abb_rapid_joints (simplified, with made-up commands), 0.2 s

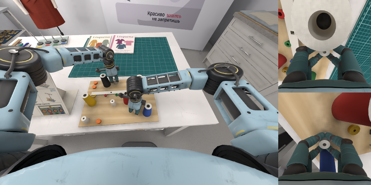R joints 80 16 -99 109 -104 82 -67, 342 19 40, 0 0 -100, 95 -31 0, 0, tips 19 -6 130, 19 8 131, -19 9 130, -19 -9 131. L joints 95 27 -119 71 -76 67 53, 563 177 41, 0 0 -100, 97 22 0, 1, tips 19 8 130, 19 -9 131, -19 -9 131, -19 9 130. Torso joints 726. Base. Head 0 57. Camera 124 1 562, 54 0 -84, 0 -100 0
T_ROB_R: MoveAbsJ [79.9,15.7,-99.4,108.9,-103.7,81.6,-66.7], v10, fine, tool0;
T_ROB_R: g_MoveTo 0.0;
T_ROB_R: Set_thumb [19.2,-6.2,130.2];
T_ROB_R: Set_index [18.6,8.0,130.7];
T_ROB_R: Set_middle [-18.6,8.8,130.4];
T_ROB_R: Set_ring [-18.6,-8.9,130.9];
T_ROB_L: MoveAbsJ [95.4,27.1,-118.5,71.3,-76.4,66.9,53.2], v10, fine, tool0;
T_ROB_L: g_MoveTo 1.4;
T_ROB_L: Set_thumb [18.8,8.5,130.3];
T_ROB_L: Set_index [18.6,-9.1,130.7];
T_ROB_L: Set_middle [-18.6,-9.3,130.9];
T_ROB_L: Set_ring [-18.6,9.2,130.4];
Set_torso [725.8];
Set_base [0.0,0.0,0.0];
Set_head [0.1,57.3];

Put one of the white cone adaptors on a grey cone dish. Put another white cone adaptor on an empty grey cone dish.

T_ROB_R: Set_thumb [18.8,-2.1,128.4];
T_ROB_R: Set_index [18.6,0.3,127.0];
T_ROB_R: Set_middle [-18.6,1.4,127.6];
T_ROB_R: Set_ring [-18.6,-0.8,127.7];
T_ROB_L: g_MoveTo 0.0;
T_ROB_L: Set_thumb [18.6,4.3,128.6];
T_ROB_L: Set_index [18.6,-1.7,127.8];
T_ROB_L: Set_middle [-18.6,-1.8,127.9];
T_ROB_L: Set_ring [-18.6,2.5,127.4];
Set_base [0.1,0.2,0.0];
